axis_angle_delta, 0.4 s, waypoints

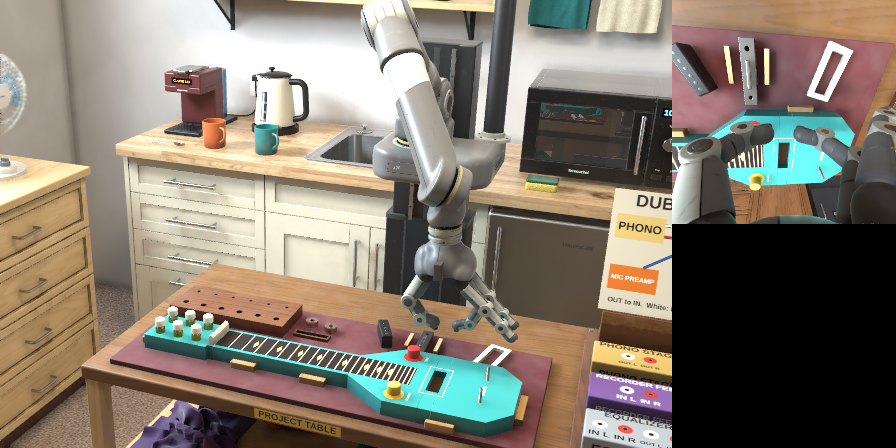R 621 201 98, 1 8 -100, 0 100 8, 23, tips 0 -24 158, 30 119 162, 0 22 160, -30 125 157. Base. Camera 1970 449 809, -88 -31 -35, -34 94 2

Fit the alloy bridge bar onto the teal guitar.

position: -5.4 -4.9 -2.8; rotation: -0.87 0.48 0.10 1.0; gripper: 2.3; thumb: 0.0 0.0 0.0; index: 0.0 0.6 -0.5; middle: 0.0 0.1 0.0; ring: 0.0 0.1 -0.1
base: 0.0 0.0 0.0
